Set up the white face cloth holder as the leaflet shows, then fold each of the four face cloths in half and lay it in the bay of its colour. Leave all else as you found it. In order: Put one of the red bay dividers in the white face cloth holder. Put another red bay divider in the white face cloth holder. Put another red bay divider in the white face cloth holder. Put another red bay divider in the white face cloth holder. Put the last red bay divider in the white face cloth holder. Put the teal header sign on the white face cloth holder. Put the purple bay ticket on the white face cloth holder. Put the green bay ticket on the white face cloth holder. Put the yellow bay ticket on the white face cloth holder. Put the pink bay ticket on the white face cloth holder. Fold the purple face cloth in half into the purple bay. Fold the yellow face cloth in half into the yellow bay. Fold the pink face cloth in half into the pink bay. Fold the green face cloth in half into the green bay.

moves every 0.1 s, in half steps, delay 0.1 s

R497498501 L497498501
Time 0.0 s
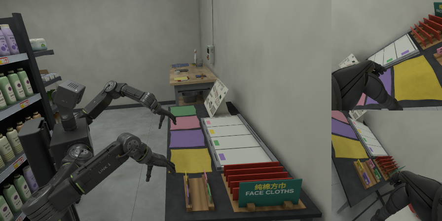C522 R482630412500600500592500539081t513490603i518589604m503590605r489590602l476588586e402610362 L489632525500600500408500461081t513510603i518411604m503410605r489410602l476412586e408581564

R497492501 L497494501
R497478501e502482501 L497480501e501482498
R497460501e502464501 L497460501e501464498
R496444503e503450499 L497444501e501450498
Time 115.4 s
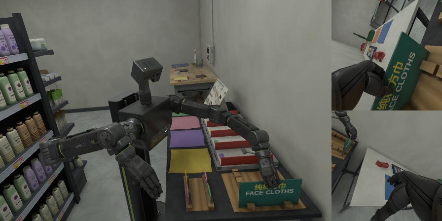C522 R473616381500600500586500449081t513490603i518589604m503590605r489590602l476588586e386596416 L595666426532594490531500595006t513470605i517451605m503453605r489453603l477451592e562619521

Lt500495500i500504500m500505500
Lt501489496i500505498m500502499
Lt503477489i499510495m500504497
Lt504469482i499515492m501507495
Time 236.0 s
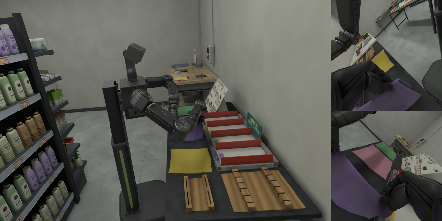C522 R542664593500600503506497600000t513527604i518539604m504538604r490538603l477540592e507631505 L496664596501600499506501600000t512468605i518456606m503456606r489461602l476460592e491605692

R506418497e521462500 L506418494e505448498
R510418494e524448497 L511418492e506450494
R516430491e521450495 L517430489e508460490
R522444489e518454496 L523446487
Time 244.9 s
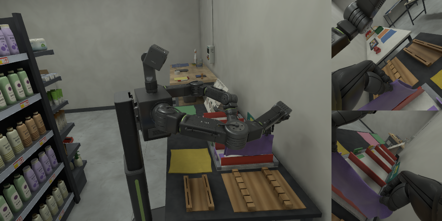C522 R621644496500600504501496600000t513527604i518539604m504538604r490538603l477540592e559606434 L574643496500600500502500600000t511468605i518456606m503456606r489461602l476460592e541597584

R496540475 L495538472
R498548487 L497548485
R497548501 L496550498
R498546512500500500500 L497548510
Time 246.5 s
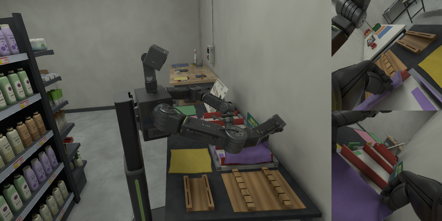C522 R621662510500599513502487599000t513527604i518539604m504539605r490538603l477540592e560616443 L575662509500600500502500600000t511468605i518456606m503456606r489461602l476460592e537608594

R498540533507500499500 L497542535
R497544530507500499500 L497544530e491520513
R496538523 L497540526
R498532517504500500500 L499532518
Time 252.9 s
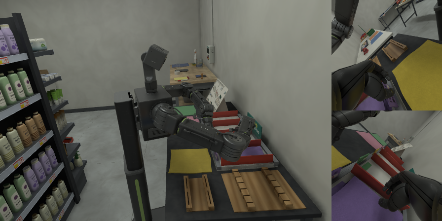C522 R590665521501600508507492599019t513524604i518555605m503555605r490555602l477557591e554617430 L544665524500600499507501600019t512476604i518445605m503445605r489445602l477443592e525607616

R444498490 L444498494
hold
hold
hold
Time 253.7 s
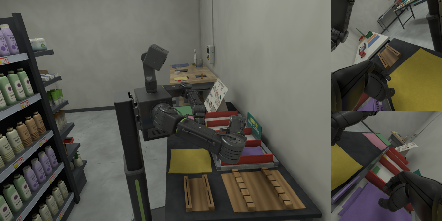C522 R579665519500600503508497600019t513524604i518555605m503555605r490555602l477557591e552616425 L533665523500600499509501600019t512476604i518445605m503445605r489445602l477443592e524607618

L497500501 B486505500
B471510500
L487496502 B458514500
B449517501
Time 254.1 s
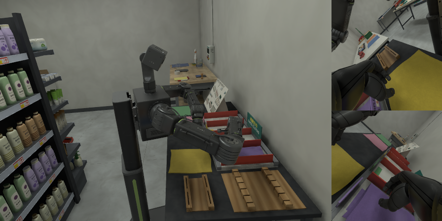C522 R574666519499600504508497600019t513524604i518555605m503555605r490555602l477557591e545616426 L528665523499600499509501600019t512476604i518445605m503445605r489445602l477443592e517607618

B447518501
B451517500
B459514500
B471510500
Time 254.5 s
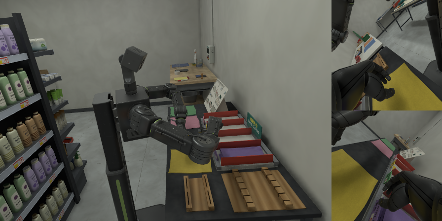C522 R548664522500600503508497600019t513524604i518555605m503555605r490555602l477557591e522616428 L502664526500600499509501600019t512476604i518445605m503445605r489445602l477443592e494607621

B487504500
hold
hold
hold
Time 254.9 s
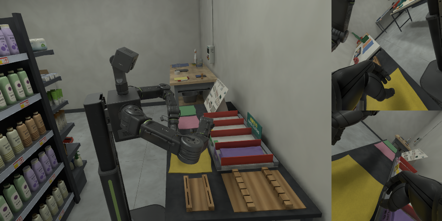C522 R541665523500600503508497600019t513524604i518555605m503555605r490555602l477557591e514616429 L495665527500600499509501600019t512476604i518445605m503445605r489445602l477443592e486607621

hold
hold
hold
hold
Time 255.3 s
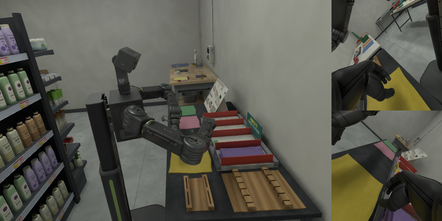C522 R541665522500600503508497600019t513524604i518555605m503555605r490555602l477557591e515616429 L495665526500600499509501600019t512476604i518445605m503445605r489445602l477443592e486607621

hold
R498510499t500495500i500505500m500505500r500505500l500505500 L497510501t500505500i500495500m500495500r500494500l500495500
R496520500t500490500i500510500m500510500r500510500l500511500 L496520500t500511500i500489500m500489500r500491500l500490500
R496536500t500490500i500510500m500510500r500510500 L496538500i500490500m500490500r500490500l500490500
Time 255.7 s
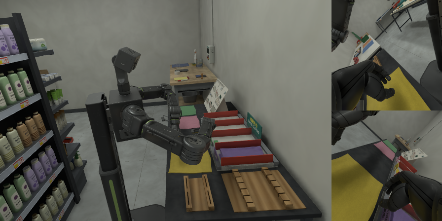C522 R542665522500600503508497600020t513523604i518556606m503556605r490556602l477558592e514616429 L496665527500600499509501600021t512477604i518444605m503444605r489444602l477442592e486607621

R496550503 L497550501
R499560502r500503500 L499560502
R499564502 L498564504
R499564502 L496564503
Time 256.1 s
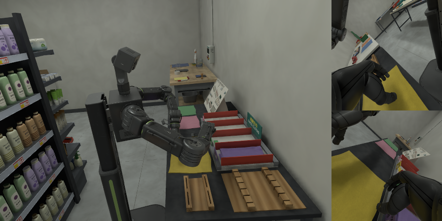C522 R541672522499600503508497600040t513513604i518565606m503566606r490565602l477567592e514619430 L495672527499600499509501600040t512487604i518434605m503434605r489434602l477433592e486612621

R497564501 L497564501
R497564501 L496564503
R497564501 L497562501
R497556501 L497554501
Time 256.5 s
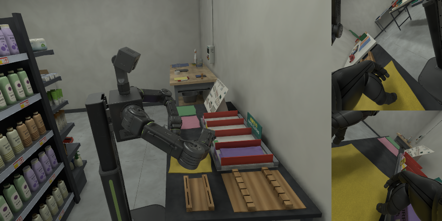C522 R542683523499600503508497600040t513513604i518566606m503566606r490566602l477567591e513624432 L495683527499600499509501600041t512487604i518434605m503434605r489434602l477432592e485618619

R496544503499502497500 L497544501e499520490
R497530501 L499532502e501510494
R497520501 L497522501
R500514500500500500500 L497516501
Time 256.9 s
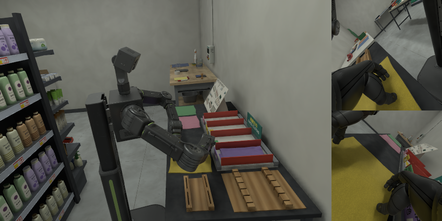C522 R541691523500600503509497600040t513513604i518566606m503566606r490566602l477567591e512627433 L495691527499600499509501600041t512487604i518434605m503434605r489434602l477432592e484622618

R498512499 L497510501
L497506501
R497504501
hold
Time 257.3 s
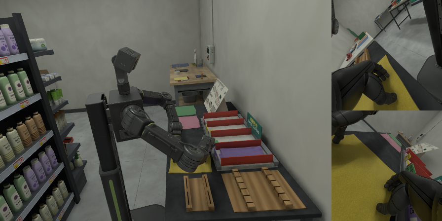C522 R542693523500600503509497600040t513513604i518566606m503566605r490566602l477567591e512628434 L495693527499600499509501600041t512487604i518434605m503434605r489434602l477432592e484623618

hold
Rt500503501i500497500m500497500r500498500l500496500 L498502499t501497500i500503500m500503500r500503500l500501500
Rt500505500i500495500m500495500r500495500l500494500 Lt500495500i500505500m500505500r500505500l500503500
Ri500495500m500495500l500494500
R497504501t500506500i500494500m500494500r500495500l500494500 L499502502t500495500i500505500m500505500r500505500l500503500
Ri500494500m500494500r500496500l500495500 Li500505500m500505500r500505500l500503500
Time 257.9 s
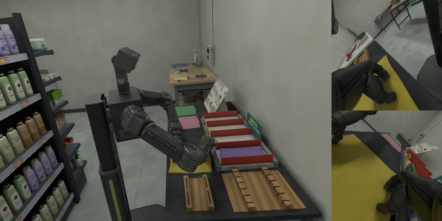C522 R542693523500600503509497600036t513514605i518562606m503563606r490562602l477562591e512628434 L495693527500600499509501600036t512485604i518437605m503437605r489438602l477435592e484623617

Rt500501500i500494500m500494500r500496500l500495500 Lt500496500i500505500m500505500r500505500
Ri500493500m500494500r500496500l500495500 Lt500496500i500506500m500506500r500505500l500503500
Ri500493499m500493499r500496500l500495500 L499504502t500495500i500506500m500506500r500505500l500503500
Ri500493499m500493499r500496500l501495500 Lt500495500i500507500m500506500r500505500l500504500
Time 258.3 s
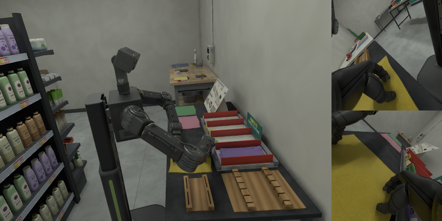C522 R542693523500600503509497600032t512513605i518556606m503558606r490557602l476556592e512628434 L495693527500600498509502600031t512483605i518441606m503440606r489444602l477438592e484623618

Ri500493499m500493499r500496500l501495500 Lt500494500i500507499m500504499r500505500l500504500
Rm500494500r500496500l500495500 Lt500494500i500508499m500502499r500505500l500505500
Ri500495500m500494500r500496500l500495500 Lt500494500i500508499r500506500l500505500
Ri500495500m500494500r500496500l500495500 Lt500492499r500506500l500506500
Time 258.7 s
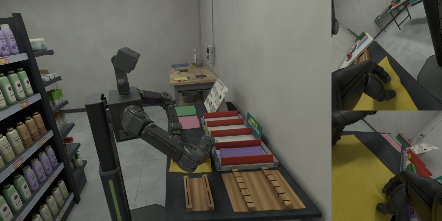C522 R542693523500600503509497600025t512513605i518550605m503552606r490552602l477550592e512629434 L495693527500600498509502600024t512481605i518446606m503442606r489450602l477443592e484623617

R498506499i500495500m500493499r500496500l500495500 Lt500492499i500502499r500506500l500506500
Ri500494500m500498499r500496500l500495500 Lt501490498i500508498m500503500r500499500
Ri500494499r500496500l500495500 Lt502479493i499514495m500506498
Ri500494499r500496500 Lt504468487i499520493m500509497
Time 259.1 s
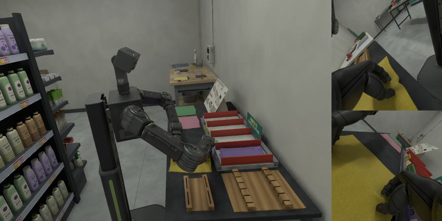C522 R542693523500600503509497600023t512512605i518545606m503550607r490547602l476544592e512629434 L495693527500600498509502600021t512478605i518446606m503442605r489456603l477450592e484623618

Rt501512499i499496499m500496499r500493500l501499500 Lt504470485i499518492m500509496
Rt502524495i499491496m501492497 Lt504476488i499517493m501506498l500501500
Rt503536489i498486493m501488495r500495500l500499500 Lr500501500l500502500
Rt503536486i498485492m501487495 Li497518492m500503499r500502500
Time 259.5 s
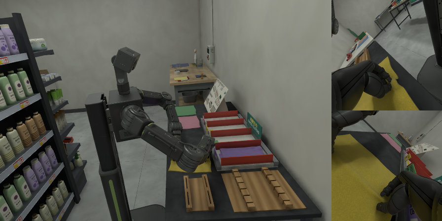C522 R542693523500600503509497600014t513517605i518538604m503549606r490541602l477541592e512629434 L495693527500600498509502600000t512463601i519451605m503451603r489453602l477451592e484623617

Lt504479489i496519492m500504499r500503500l500503500
Rt503530487i498485491m500494498 Lm500505499
Rt503531487i498484491m500493498 Lt504478488
Rt503531486 Li495519492m500505499r501502499l500502499
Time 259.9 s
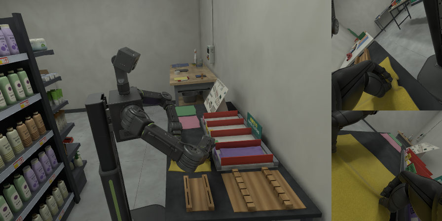C522 R542693523500600503509497600002t513525604i517538604m504540603r490538602l476540592e512629434 L495693527500600498509502600000t513463601i521452606m504451603r489455603l477454592e484623617

Rm500493497 Lt504478488i495519492m500505498
Rt503532486m500492497 Li496520492m500506498r500503500
Li497521491r500503500l500501500
Lt506480489
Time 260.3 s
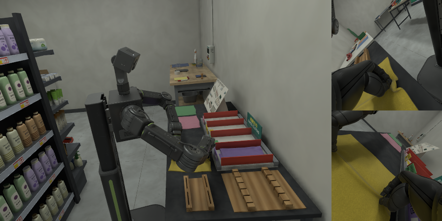C522 R541693523500600503509497600001t513525604i517538604m502539604r490538602l476540592e512629434 L495693527500600498509502600000t510459600i517453606m503452604r489456603l477456591e484623618

Rt504533485m502492496 Lm501507497l500501500
Lr500503499
Lt505487493l500501500
hold
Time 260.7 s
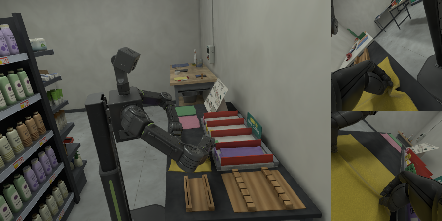C522 R542693523500600503509497600001t513525604i517539604m503539605r490538602l476540592e512629434 L495693527500600499509501600000t512453598i518463603m503453604r489459602l476457591e484623617

R499500502 L499498502t501510506i500498501m500502501r500503500l501503500
R499496502 L499494502t501509506
R499494502 L499492502i500499501m500503501
Lt502505503m500505500l500501500
Lt502503503m500506500
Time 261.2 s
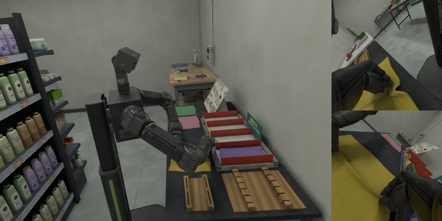C522 R542693523500600503509497600001t513526604i517539604m503539605r490538602l476540592e512628434 L495693527500600499509501600000t511456602i518460605m503454606r489461603l477460591e484623618

Lm500507499
Lm501508499
L497494501i500499500m501503498r500499500l500499501
L497480501t502512503i500492502m500495499r499490501l498491502
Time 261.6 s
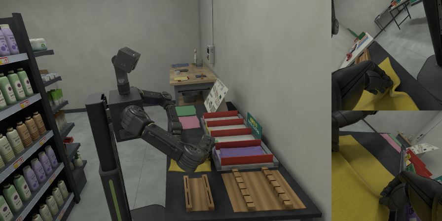C522 R542693523500600503509497600001t513526604i517539604m503539605r490538602l476540592e512628434 L495692527500600499509501600000t511457603i519459605m503456608r489461602l477460592e484622618

L497466501t501524502i499481501m500486499r500479501l498482501
L498456499t502528502i500476501m500481499r500476500l500477500
L497458501t502521501i500485500m501487499r501485499l501483499
L497470501t501513499i499491499m501490499r501492499
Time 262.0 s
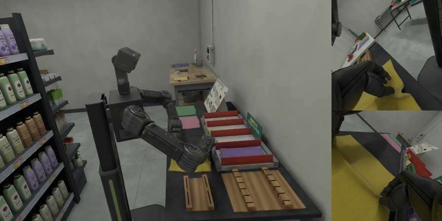C522 R542693523500600503509497600001t513526604i517539604m503539605r490538602l476540592e512628434 L495687527500600499509501600025t512478606i519440607m503441606r489440603l475440593e484620619

Lt500507499r501496499l501495499
hold
hold
hold
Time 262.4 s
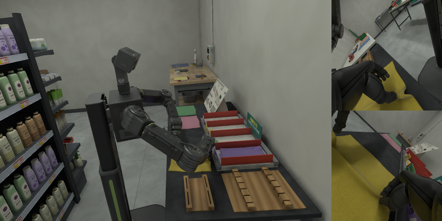C522 R542693523500600503509497600001t513526604i517539604m503539605r490538602l476540592e512628434 L495684527500600499509501600040t513487605i517435606m504434605r490434602l477433592e484618619

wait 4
L504500500t500494500i500505500m500505500r500504500l500504500
L512502500498500499500i500506500r500505500
L521504500t500494500m500505500l500504500
L522508501t500496499m500501499r500504500l500504500
L522512501496500500500t501487497i500507498m500504499
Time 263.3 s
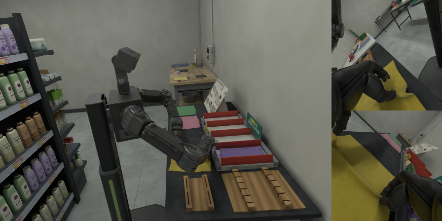C522 R542693523500600503509497600001t513526604i517539604m503539605r490538602l476540592e512628434 L497685527500600498509502600030t513482605i517440606m504439605r490438602l477437592e485618619

L515516501t500498500i500503500m500501500
L511522501t500493499i500505499m500503500
L506526501t499506502i500497501m500500501
L502528501
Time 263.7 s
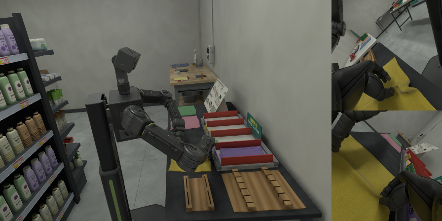C522 R542693523500600503509497600001t513526604i517539604m503539605r490538602l476540592e512628434 L500687527500600496509504600020t513475604i517444605m504441605r490441602l476440592e485620618

L500528500t500506501
L498526499
L498520499
hold
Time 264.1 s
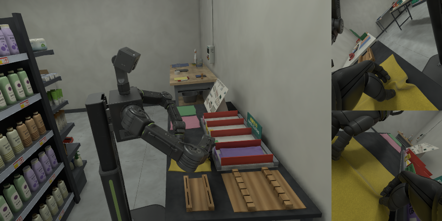C522 R542693523500600503509497600001t513526604i517539604m503539605r490538602l476540592e512628434 L501692527499600496509504600026t513480605i517442606m504441606r490441602l476440592e484622617

hold
L497504501
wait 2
Lt500494500i500506500m500506500r500504500l500505500
hold
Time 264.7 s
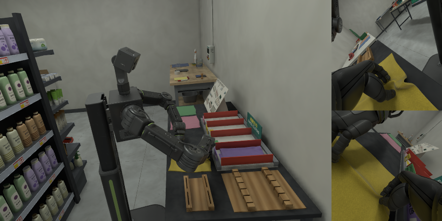C522 R542693523500600503509497600001t513526604i517539604m503539605r490538602l476540592e512628434 L501693527500600496509504600026t513480605i517442606m504441606r490441602l476440592e484623617

Li500506500m500506500r500504500l501505500
Lt500499499i500507499m500507499r500504500l501506500
Li500507499m500507499r500504500l500506500
Lm500507499r500504500l500506500
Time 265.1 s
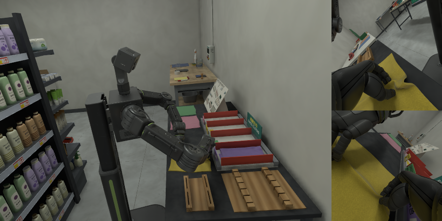C522 R542693523500600503509497600001t513526604i517539604m503539605r490538602l476540592e512628434 L501693527500600497509503600019t513479605i517448606m504447606r490446602l477446592e484623617

Lt500499500i500505500m500506499r500504500l500506500
Lt500499500i500504500m500506499r500504500l500506500
Li500505500m500506499r500504500l500506500
Li500505500m500505500r500505500l500506500
